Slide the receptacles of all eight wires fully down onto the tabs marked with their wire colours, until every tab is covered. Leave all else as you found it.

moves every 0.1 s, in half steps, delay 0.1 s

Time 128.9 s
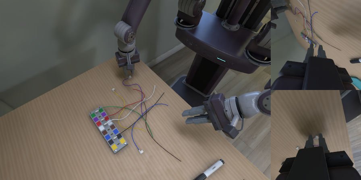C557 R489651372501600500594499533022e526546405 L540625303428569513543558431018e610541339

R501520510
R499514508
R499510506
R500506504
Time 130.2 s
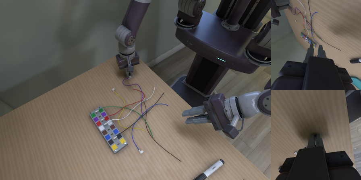C557 R489656374500600500594500535009e525546406 L539625303428569513543558431018e610541339

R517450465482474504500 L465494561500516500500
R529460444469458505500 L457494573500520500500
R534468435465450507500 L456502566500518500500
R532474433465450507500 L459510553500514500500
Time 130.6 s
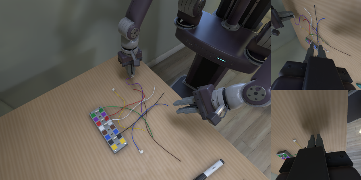C557 R494646364498598481581513558009e531541409 L530625318431569523533558425018e605541343

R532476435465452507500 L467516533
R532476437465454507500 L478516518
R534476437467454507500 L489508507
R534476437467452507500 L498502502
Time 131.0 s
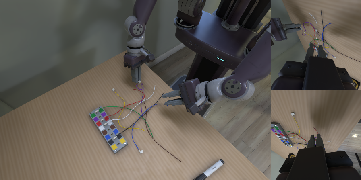C557 R501641350503591459556532576009e534540409 L524628322432569525531558425018e601543344

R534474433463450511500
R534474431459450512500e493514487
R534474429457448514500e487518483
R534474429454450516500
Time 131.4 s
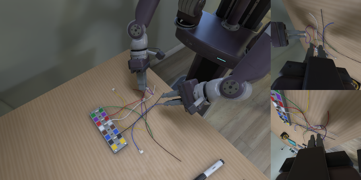C557 R507637337513580441527554580009e533543407 L524628322432569525531558425018e600543343

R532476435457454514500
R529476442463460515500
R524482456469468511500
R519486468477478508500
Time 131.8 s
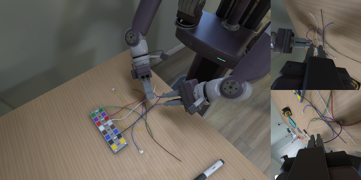C557 R513632324526564427496576565009e531548403 L524629322432569525531558425018e601543343

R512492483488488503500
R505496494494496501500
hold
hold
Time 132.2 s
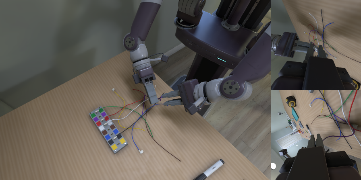C557 R515631320530558425489581558009e530550402 L524629322432569525531558425018e601543343

R502498502
hold
hold
L493502505
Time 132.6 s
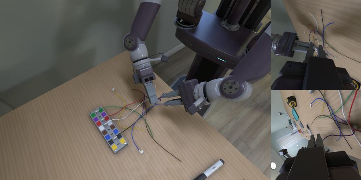C557 R515631320530558425489581558009e530550402 L524629322432569525531558425018e601543343

L487506509
L487510509502500502500
L489510507
L492508505
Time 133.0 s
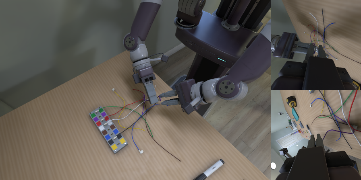C557 R515631321530558425489581558009e530550402 L522630323432568526530559425018e598545343

L496504504
hold
L500500502
L500498502498500500482
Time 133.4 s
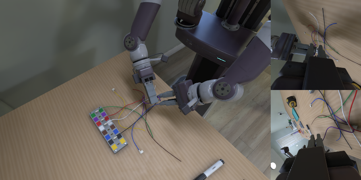C557 R515631321530558425489581558009e530550402 L521631324431568526530559425018e598545343

hold
hold
hold
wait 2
R502498502500500500510
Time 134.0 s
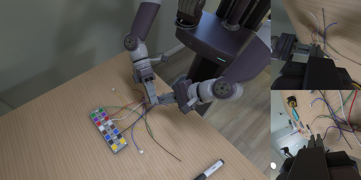C557 R515631320530558425489581558009e530550402 L521631324432568525530558425004e598545343

hold
hold
hold
R491494509502500500500
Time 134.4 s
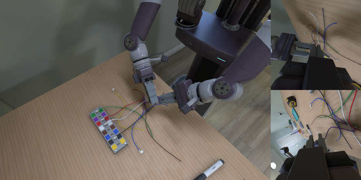C557 R515631321530558425489581558019e530550402 L521631324432568525530558425004e598545343

R474486524504504498500
R456488548512516497500 L494500499492506501500
R447500576524534496500 L482502498473518506500
R442512593535548493500 L468502497455532508500
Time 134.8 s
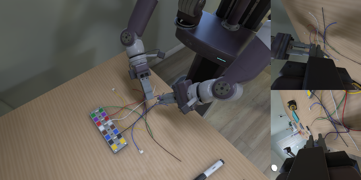C557 R508630328525563426495577564019e530545408 L519632323432569525527555421004e597546344

R441518601543554492500 L454502496439546509500
R439520605545556490500 L442504493427556506500
R439520605545558490500 L438506493424564501500
R441520603543558492503 L436506492422568497500
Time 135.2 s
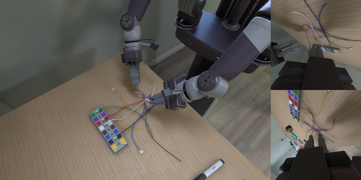C557 R495633349504581442529555579019e532538415 L509633322436576515492513401004e590549346

R445520596539554493500 L435504490422570497500
R446518592537552495500 L437504490422570497500
R445518596537554495500 L437504490424572495500
R448516592533552495500 L437504490424572493500
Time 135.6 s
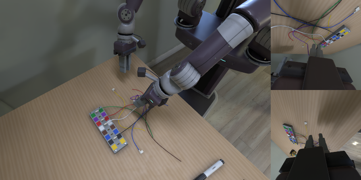C557 R482637370491594467562532572022e530537418 L495634320443582501444462426004e580556349

R455516580531544495500 L439504491424572491500
R464512563526534496500 L438504493422572491500
R474508546520526498500 L438506493422570491500
R485504531512518499500 L439504491423568489500
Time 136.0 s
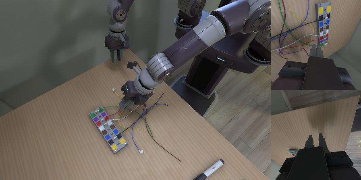C557 R473641385488599489582516555022e526539418 L481636318446582484417444493004e571565353

L439504491421566485500
L441504491421562483500
L443504491423558483500
L449508489433548484500
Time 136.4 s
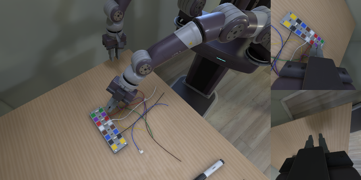C557 R472641388488599493585514551022e525539418 L466637316442573463428475564004e564578357

L457516488445536489500
L469522491462522495500
L483522492480510502500
L494516495
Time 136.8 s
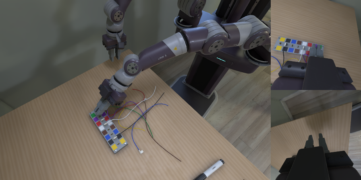C557 R472641388488599493585514551022e525539418 L459641314439565454440500580004e560591359

L500506498
hold
L504500500
hold
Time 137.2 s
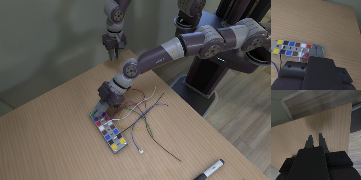C557 R472641388488599493585514551022e525539418 L458643314438563454440500580004e560593359

hold
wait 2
L506496499
R504498498
hold
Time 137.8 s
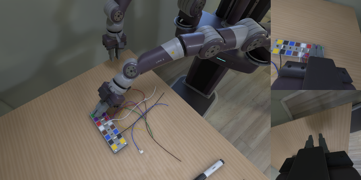C557 R472641388488599493585514551022e525539418 L458643314438563454440500580004e560593359

hold
hold
L504502500500500502500
L506508501
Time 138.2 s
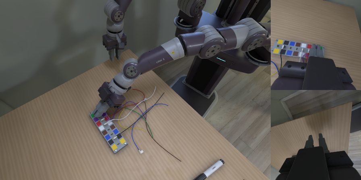C557 R472641387488599493585514551022e525539418 L458643314438563454440500580004e560593359

L504508500
L504504498
L502504498
L502504498
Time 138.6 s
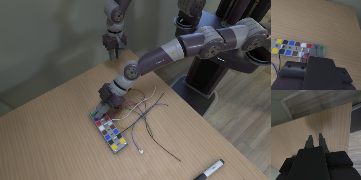C557 R472641387488599493585514551022e525539418 L458645314437563454440499580004e560594358

L504506498500498498500
L506510499
L506516499500500498500
L508520499
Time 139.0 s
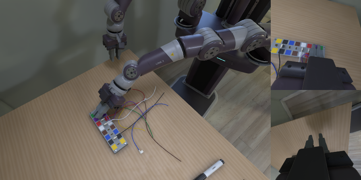C557 R472641388488599493585514551022e525540418 L458645314438563453440500580004e559595359

hold
hold
L508528499503498494500
L510536499503498492500
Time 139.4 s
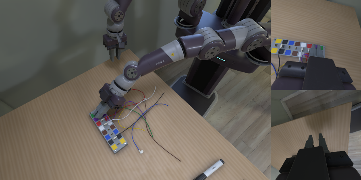C557 R472641388488599493585514551022e525540418 L458645314437562453440499580004e559596359

L512542499
L512548499505500492500
hold
R500498498
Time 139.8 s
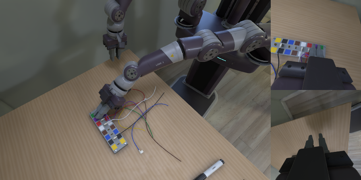C557 R472641388488599493585514551022e525540418 L458647314438563453439500579004e559599358

L512534499
hold
hold
L508510499500500498500
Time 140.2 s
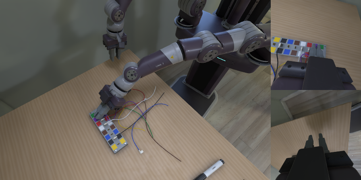C557 R472641388488599493585514551022e525540418 L458647314438563454440499580004e559598358

L506492499498500500500
L504486500498500500500
hold
hold
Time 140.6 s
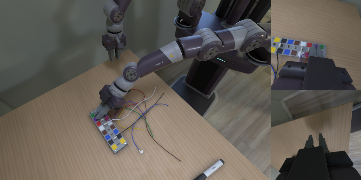C557 R472641387488599493585514551022e525539418 L458647314438564453440500580004e559595359

hold
L506496503500500500500
hold
hold
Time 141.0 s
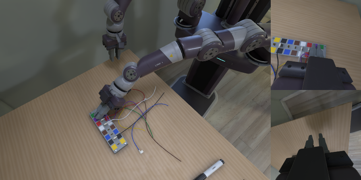C557 R472641387488599493585514551022e525539418 L458647314438564454440500580004e559596359

hold
L506496501500500500510
L506496501500500500507
hold
hold
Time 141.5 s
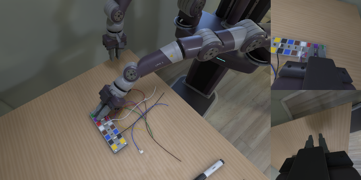C557 R472641387488599493585514551022e525539418 L458647314438564453440500580011e559596359

hold
hold
L504496502
L504484502
L506466501500500498500
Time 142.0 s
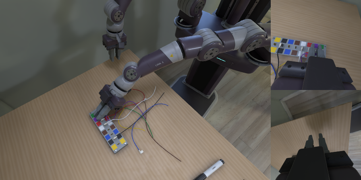C557 R472641387488599493585514551022e525539418 L458646314438564454440500580011e559595359

R501500484500496500500 L524452500505502494500
R501504462500492500500 L550450500513502491500
R499506438502488500500 L581454491523504488500
R497508421500486500500 L604462479531508485503
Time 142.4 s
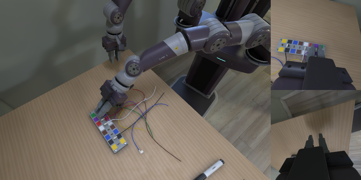C557 R472642382489599493583513554022e524542414 L465638314441569458441498581011e565576356

R496510409500484498500 L613468470535508489500
R496512403500482498500 L613470468537506493500
R498514413500486500500 L613470470534504499500
R498516430498490500500 L611468470532504507504
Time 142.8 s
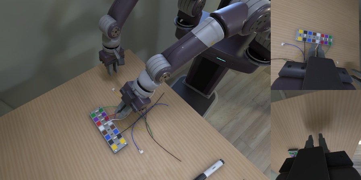C557 R470645361491599493576511565022e520551403 L491630307443580482445479581015e580557348

R500516450498492500500 L611470470529502513500
R499514466498494502500 L611470470527502516500
R500510482 L611472470524502520500
R501502494 L609472469520500524500
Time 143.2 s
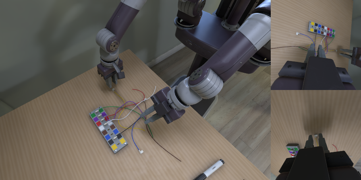C557 R470648353491599493573511568022e519556398 L511625301435576495449461577015e597547342

L597474472518500522500
L580478477517500516500
L560484483513500509500
L543490490510500505500
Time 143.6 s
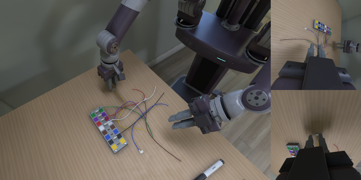C557 R470648353491599492573512568022e519556398 L530620295425566504456445571015e608543339

L526494496
L510496499504500500500
L502498500
hold
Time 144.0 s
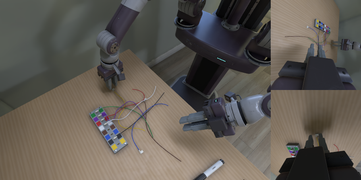C557 R470648353491599492573512568022e519556398 L534619294424564507456442568015e610543338

R502498500
hold
hold
L500498504
hold
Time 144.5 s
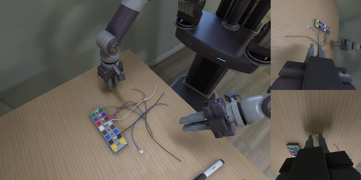C557 R470648352491599492573512568022e519556398 L534619294424564507456441568015e610543338

L500500502
hold
hold
R500506502
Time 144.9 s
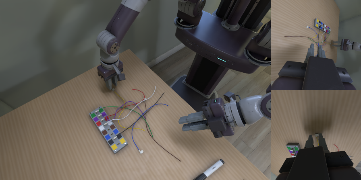C557 R470648352491599492573512568022e519556398 L534619294424564507456442568015e610543338

R500514504
R500520504
R500522504
R498522504
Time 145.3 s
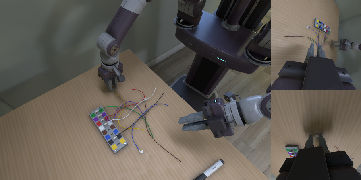C557 R470652353491599492573512568022e518558397 L534619294424564507456442568015e610543338

R498518504
R500512504
R502506502
hold
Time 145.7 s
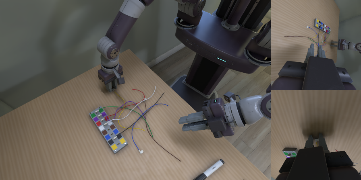C557 R469655353491599492573512568022e517560397 L534619294424564507456442568015e610543338

hold
R502504502500500500488
hold
hold
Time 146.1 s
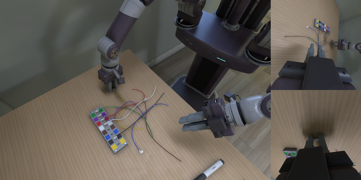C557 R469655353491599492573512568012e517560397 L534619294424564507456441568015e610544338

hold
R500504502500500500497
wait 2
R500492502500498500500
R502482502500492500500
